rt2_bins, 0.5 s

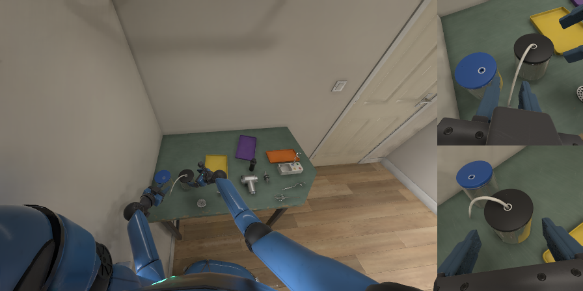R 567 210 132, 29 72 -63, 93 -38 0, 94. L 473 360 154, 82 -14 -56, -33 -91 -24, 31. Base. Camera 110 9 922, 68 8 -73, 11 -99 0

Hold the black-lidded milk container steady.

0 128 128 91 128 128 128 0 128 128 91 128 128 128 170 128 128 128
